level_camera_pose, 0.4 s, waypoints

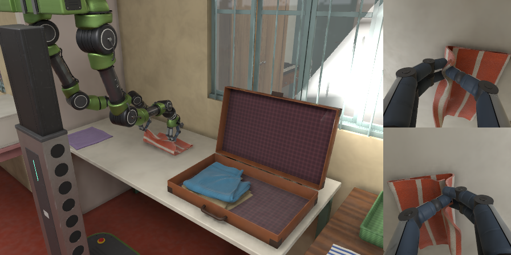R -123 817 1744, -2 100 -2, -68 -3 -73, 0, tips 0 -2 140, 12 1 142, -12 7 144. L -321 816 1914, -2 100 -3, 62 3 78, 0, tips 0 5 141, 12 -8 144, -12 -9 144. Base. Camera 1699, -1 39 92, 100 2 0
R469704686498600498432497427000t500500500i500500500m500500500 L420704729498600497562503578000t500500500i500500500m500500500 B500500500

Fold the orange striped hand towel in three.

R472703689498600497432497427000t500518488i500487493m500482490 L423703732498600497562504578000t500480488i500518491m500519491
